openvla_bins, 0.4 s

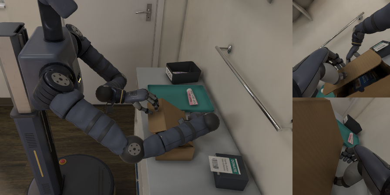R 212 151 1101, -6 69 72, 0 -72 69, 56, tips 15 11 124, 21 82 125, 4 82 125, -12 83 122, -28 84 109. L 30 56 1031, 65 61 45, -76 53 38, 13, tips 14 -32 124, 21 -61 126, 4 -60 125, -12 -61 122, -27 -61 109. Base. Camera 1611, 6 -80 -59

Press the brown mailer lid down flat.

128 128 128 128 128 128 149 128 128 128 128 128 128 128 128 128 128 128 128 128 128 128 135 135 133 128 132 122 71 129 134 128 128 124 128 128 124 128 128 124 128 128 123 128 128 128 128
